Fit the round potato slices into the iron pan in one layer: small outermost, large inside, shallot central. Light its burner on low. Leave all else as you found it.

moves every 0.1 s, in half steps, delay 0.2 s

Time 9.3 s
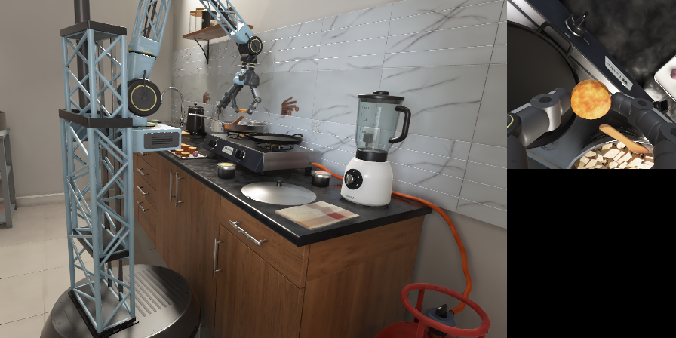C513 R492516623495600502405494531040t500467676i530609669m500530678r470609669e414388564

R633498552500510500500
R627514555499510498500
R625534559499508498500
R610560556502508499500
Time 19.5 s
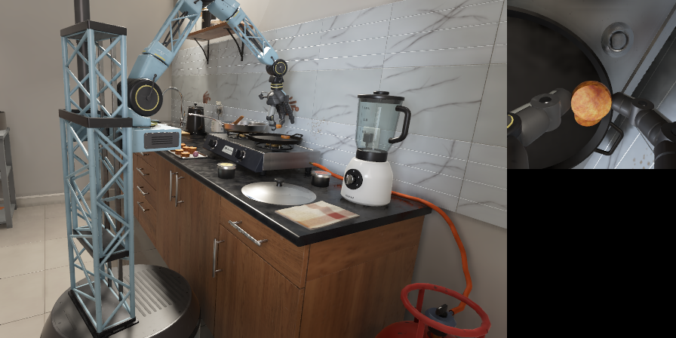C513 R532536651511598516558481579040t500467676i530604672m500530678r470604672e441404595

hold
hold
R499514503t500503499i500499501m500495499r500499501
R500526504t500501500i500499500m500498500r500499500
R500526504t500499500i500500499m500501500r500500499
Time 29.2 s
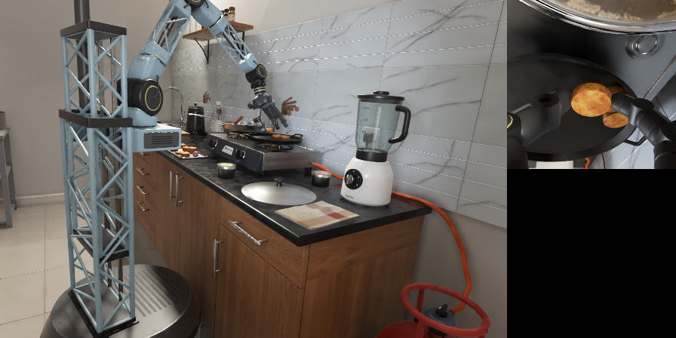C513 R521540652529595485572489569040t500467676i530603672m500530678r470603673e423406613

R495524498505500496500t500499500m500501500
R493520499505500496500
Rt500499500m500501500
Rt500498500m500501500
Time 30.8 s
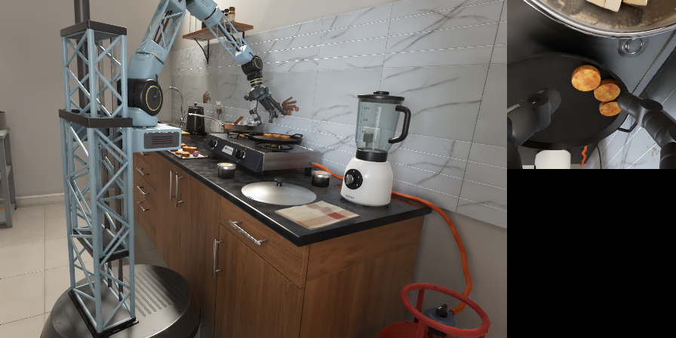C513 R514528656530595489570486570061t500455676i530624658m500539678r470625657e418401606

R386470578501486511500
R382486578501484511500
R383494575502484510500
R379500572503482512500
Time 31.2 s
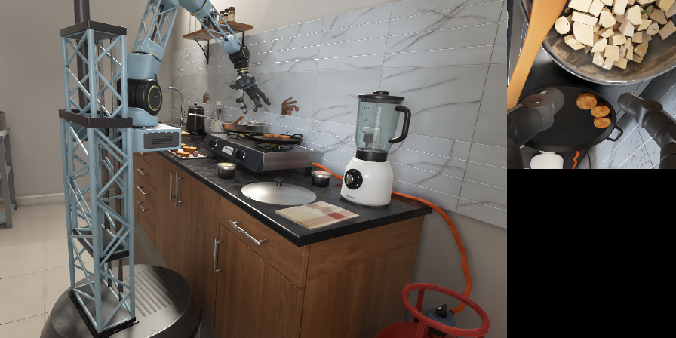C513 R493518670526596493563489577058t500458676i530624658m500539678r470625657e410397599

R378508570504482514500
R378518566502482514500
R379528561501482513500
R379538557501482513500e476510524
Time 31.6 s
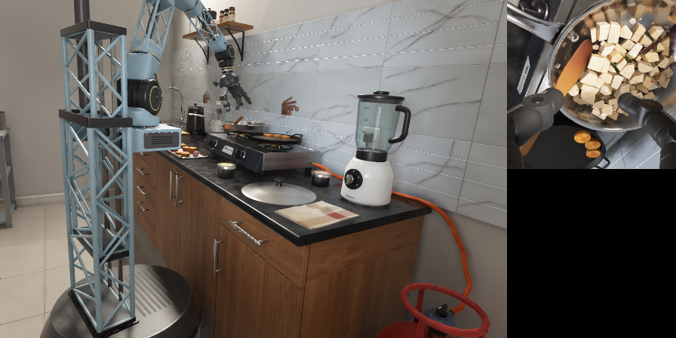C513 R469519684519598498554491584058t500458676i530624658m500539678r470625657e405396599

R378548551501482513500
R380560541501482513500
R385574528501484513500
R393586508501484513500
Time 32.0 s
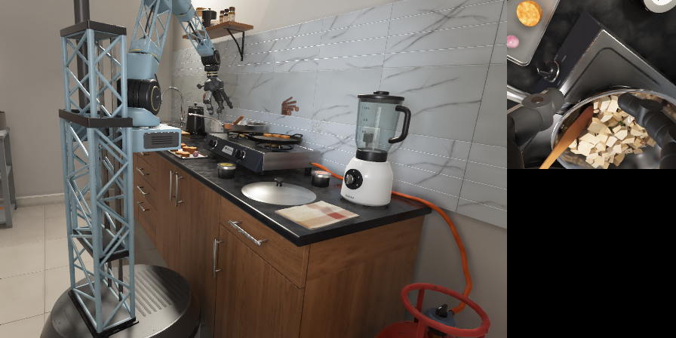C513 R445527695512599500543495590058t500458676i530624658m500539678r470625657e400398604

R401596491501486511500
R411602475501486511500
R423606463502488508500
R442600461502492508500
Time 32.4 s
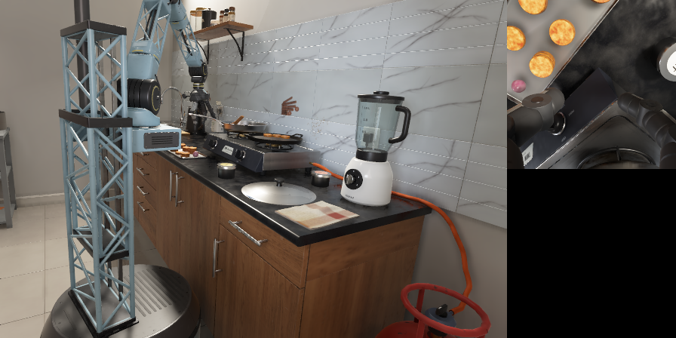C513 R424544697505600501534498594058t500458676i530624658m500539678r470625657e397401610

R459590464501494506500
R475572474
R486554484
R495532494
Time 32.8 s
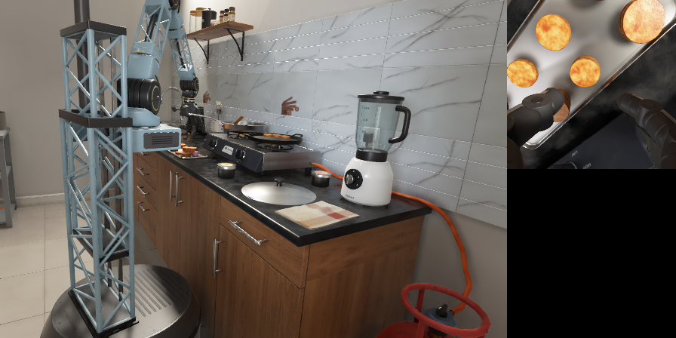C513 R412563690501600501528499596058t500458676i530624658m500539678r470624657e397405617

R499514498
hold
hold
hold
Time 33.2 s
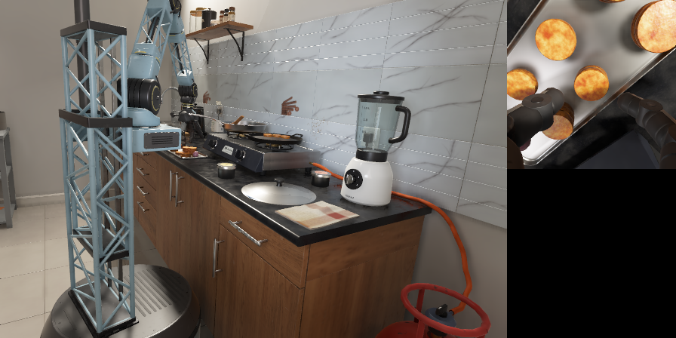C513 R411569689500600501528499596058t500458676i530624658m500539678r470624657e397408621

R498520501t500503500m500498500
R496538502t500506500m500494500
R496548502t500509500m500491500
R499538503t500503500m500494500e498520528
R500522500t500504499i500499501m500495499r500499501e496512515
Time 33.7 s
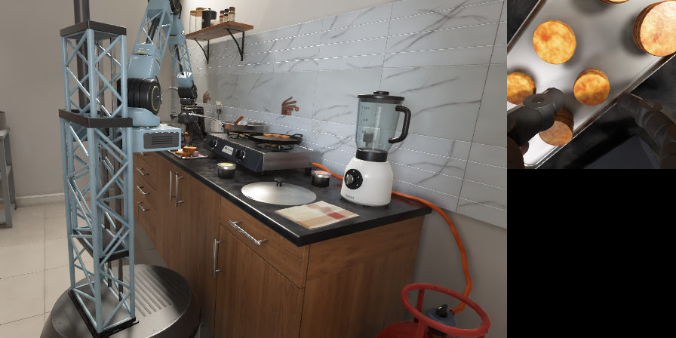C513 R411573689500600501528499596054t500460676i530624658m500538678r470624657e397410624

Rt500502500i500501499m500499500r500500499e498504505
Rt500506500m500496500
Rt500503500i500500499m500497500r500500499
Rt500504499i500497503m500493499r500499501
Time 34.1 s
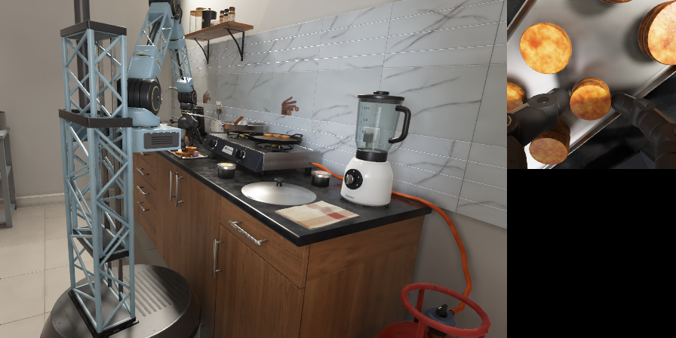C513 R410578689500600501528499596043t500465676i530624658m500531678r470624658e397413627

Ri500494505m500493498r500497502
Rt500505499i500494505m500491498r500496503
R502484499t500505499i500494504r500496503
R504456503i500495504r500499501
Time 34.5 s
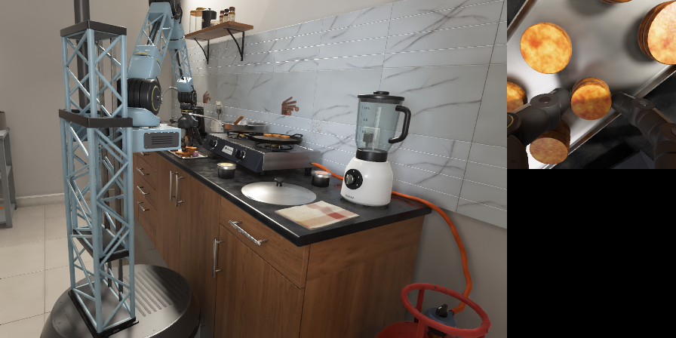C513 R411578689500600501528499596041t500466676i530620661m500530678r470618663e397412627

R511418510500502500500i500496503r500501499
R524388518502504499500i500495504r500501499
R540372528502508499500i500498501
R555372532502510499500r500497502
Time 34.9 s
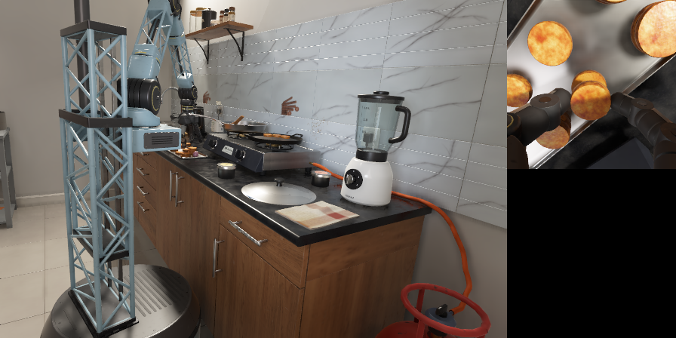C513 R411570690500600501529499596040t500466676i530614666m500530678r470612667e397409622

R568380532502512499500
R583386525502512499500
R595394509504514498500
R604404491504514498500
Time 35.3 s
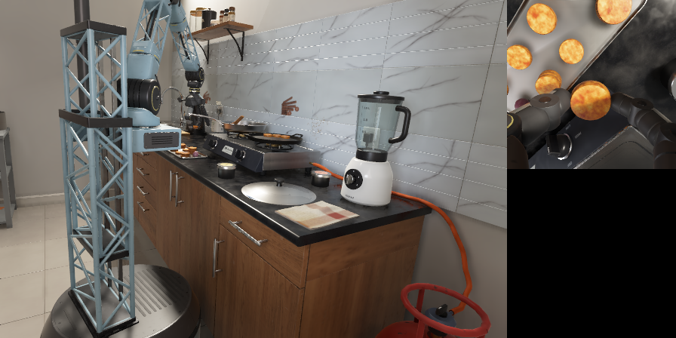C513 R421545696501600503534497594040t500466676i530607671m500529678r470611668e398401610

R609416473504514498500e516480455
R616426459503516496500
R614436446503516496500
R615446435503516496500
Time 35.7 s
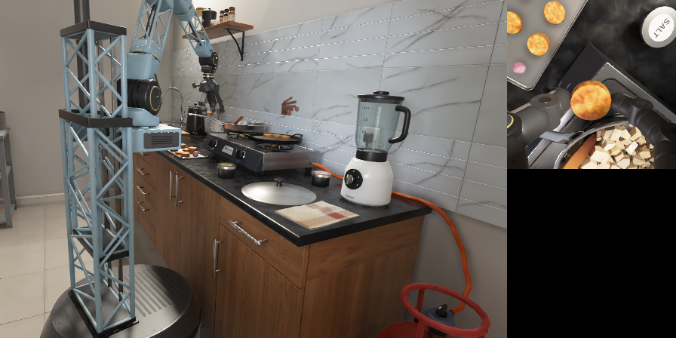C513 R441526695502600506543494590040t500466676i530606671m500529678r470610669e403396600

R614452429504516498500
R615460424503516496500
R613466420503516496500
R613474416503516496500
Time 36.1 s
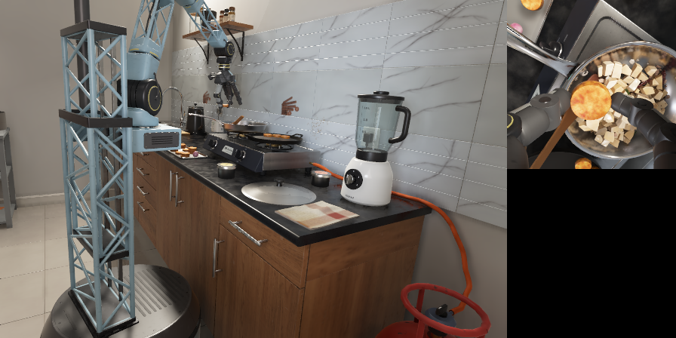C513 R464514683504600508553491584040t500466676i530606671m500529678r470609669e407393591

R611480412503516496500
R610490409501514497500
R606510410501514497500
R599538414501512497500
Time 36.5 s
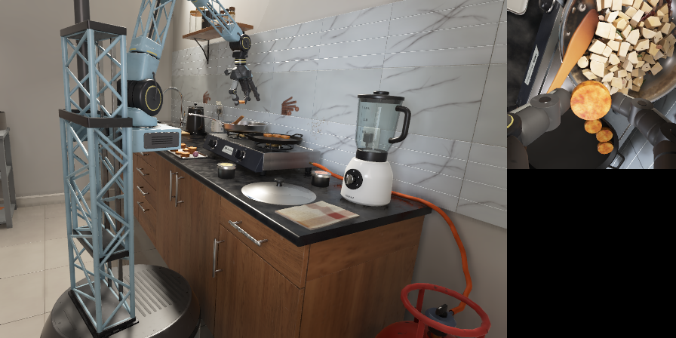C513 R486508666507599510562488578040t500466676i530606671m500529678r470609669e411391583

R581572427503512496500e533512522
R557602447503510496500
R533612467501508497500
R517606483499506498500
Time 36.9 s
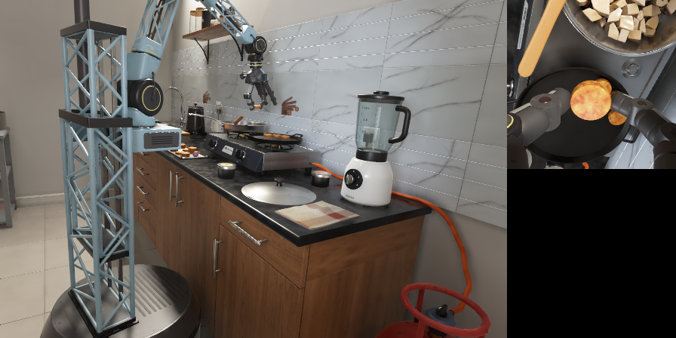C513 R506515650509599511568486572040t500466676i530606671m500529678r470609669e417392584

R506582493501504497500
R499558498
R499534498
hold
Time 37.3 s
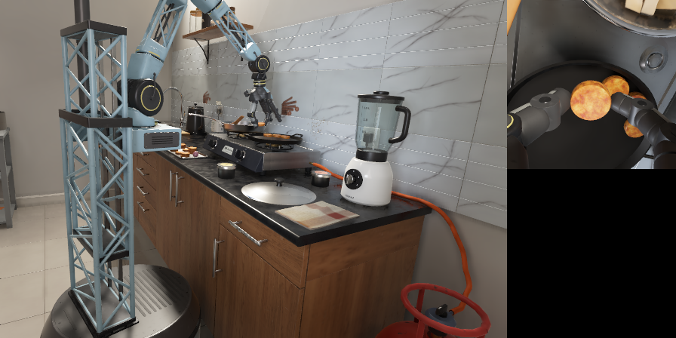C513 R510535645510599511571485569040t500466676i530606671m500529678r470609669e424397592

R498504501
hold
hold
R499514498t500504499i500505497m500495499r500499501
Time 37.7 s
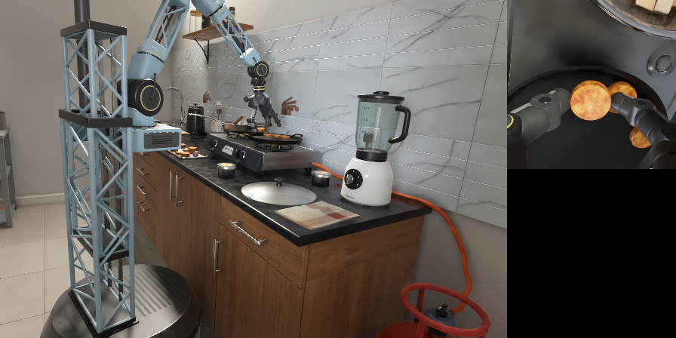C513 R510540645511599511571484568040t500466676i530606671m500529678r470609669e426398594

R496526497t500501500i500502499m500498500r500499500
R496524497t500499500i500500501m500501500r500499500
Ri500499501r500501499
R499500498t500499500m500501500r500506496
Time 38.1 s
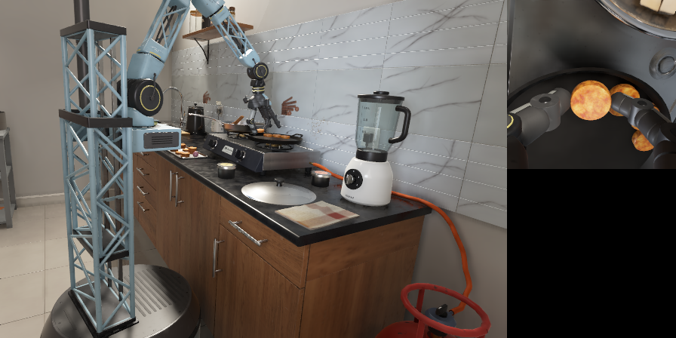C513 R510542644511599511571484568040t500466676i530607671m500530678r470610669e427398594

Rt500499500i500497502m500501500r500506496
Rt500497500i500500501m500503500r500505496
Rt500492500i500507495m500508500r500505496
Rt500491500i500512492m500507500r500506496
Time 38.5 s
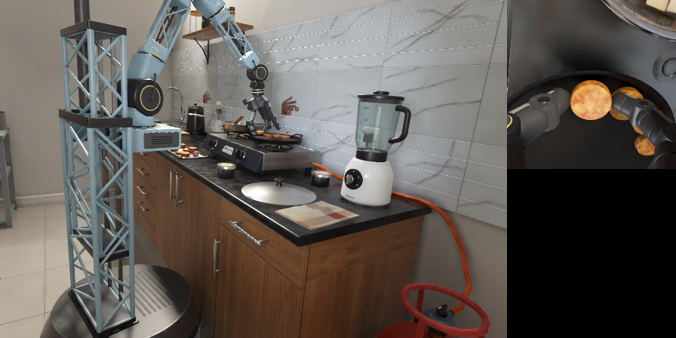C513 R510543644511599511571484568043t500465676i530606672m500532678r470608670e427399595

R500500500t500496500i500511492m500500499r500515488
R500480500t500495500i500511491m500501500r500514489
R500452500t500494499i500509493m500502500r500509493
R503412505500498500500t500497499i500507494r500505496
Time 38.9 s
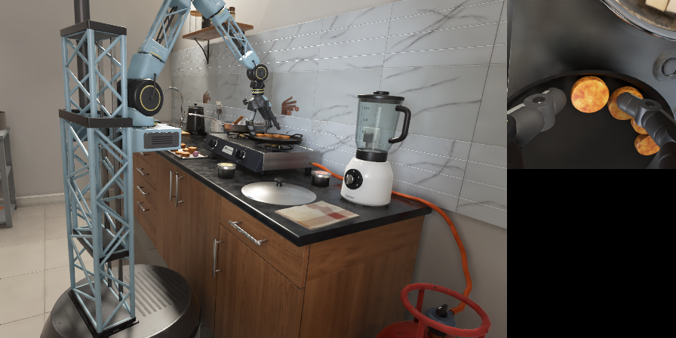C513 R510543644511599511571484568055t500460676i530614666m500538678r470611668e427399595

R504384514498494501500t500501500m500502500r500505496
R497382537496490502500i500502498r500505495
R484396565497488504500r500505495
R456432589497486504500i500501499
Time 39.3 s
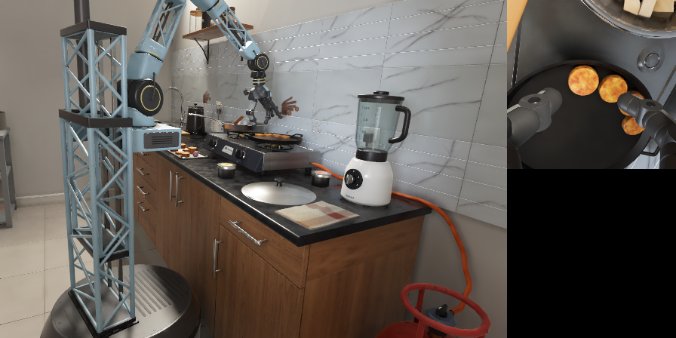C513 R510528646511599511570484570060t500456675i530623658m500539678r470620662e422395589

R427464598496486502500r500505496
R402492597495484503500e471504527
R393504592497484504500e469504528
R390512585497482504500
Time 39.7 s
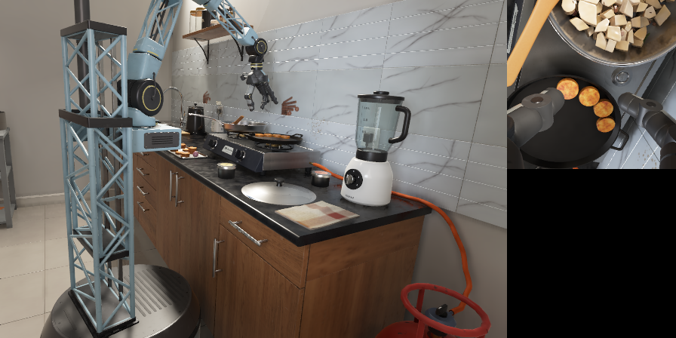C513 R503513661508599510564487576058t500458676i530624657m500539678r470620661e417394588

R387516580497482504500
R383522575497480504500
R384528572497482504500r500502498
R383534566497482504500
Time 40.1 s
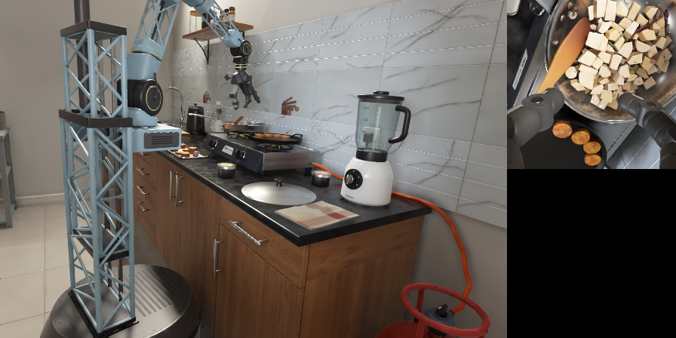C513 R481515678506600508554490583058t500458676i530624657m500539678r470623658e411395593

R382540560495482503500
R381552552495480503500
R382558545497482504500r500503497
R386568529497482504500
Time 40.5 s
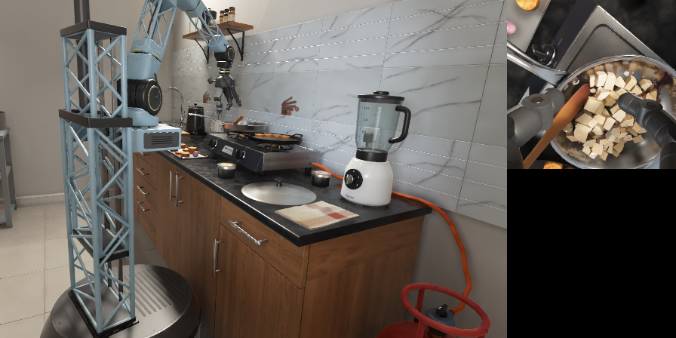C513 R457521691503600505543494590058t500458676i530624657m500539678r470623659e407397600

R389576517497482504500
R395588498496484502500
R402594484498486501500e471518533
R415600469498488501500e473518532
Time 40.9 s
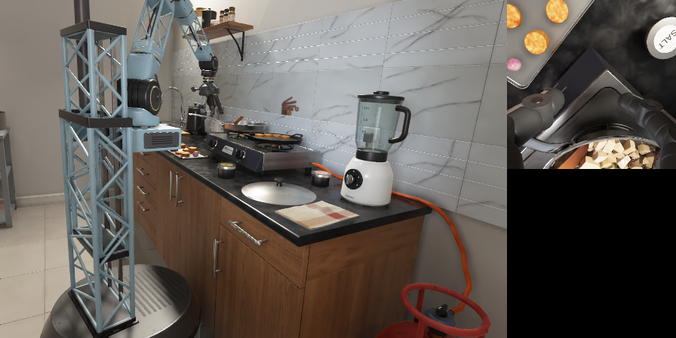C513 R434535698501600503531497595058t500458676i530624657m500539678r470623659e402400607

R425604462497488504500e479522536
R444598465499490503500
R459588469499492503500
R476568478
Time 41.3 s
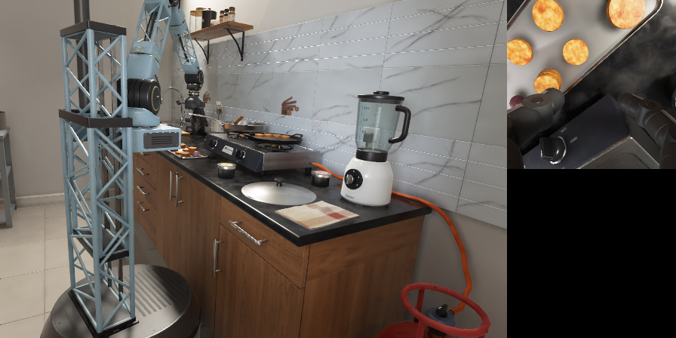C513 R417554693501600500523499597058t500458676i530624657m500539678r470622659e397404615

R488550488
R496528495
hold
hold
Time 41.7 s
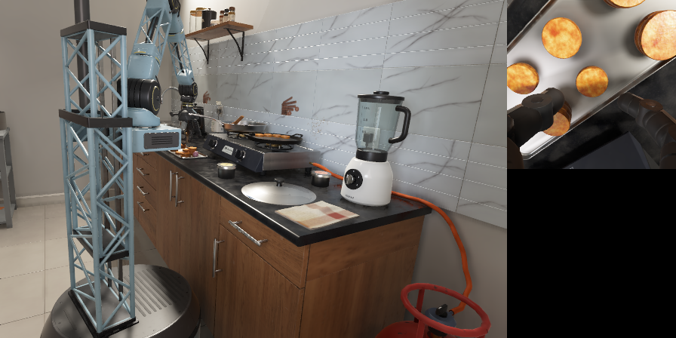C513 R411569689500600500519500598058t500458676i530624657m500539678r470622659e396408621

hold
R500500500
R500506500t500501500m500499500r500502498
R501526502t500504499i500498502m500494499r500501499
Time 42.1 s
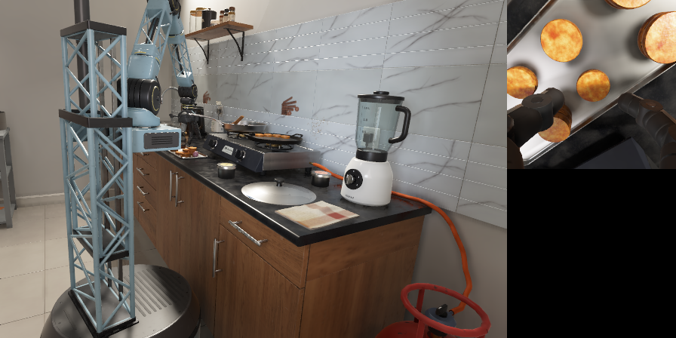C513 R410571689500600500519500598058t500458676i530624657m500539678r470622659e396409622

R501546502t500501500i500501500m500499500r500502498
R501552502r500504496
R500540500
R499520498
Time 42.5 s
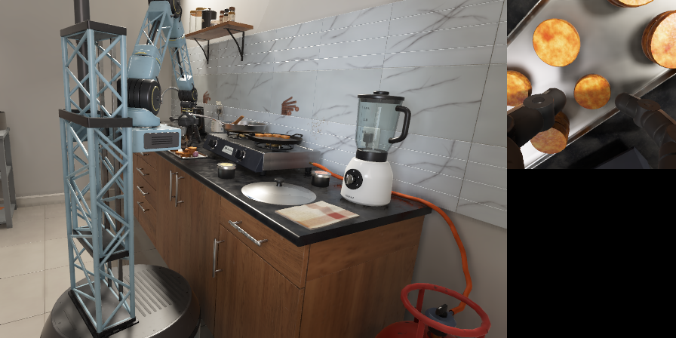C513 R410577689500600500520500598053t500460676i530624657m500537678r470621660e397411626

hold
Rr500503497
hold
hold
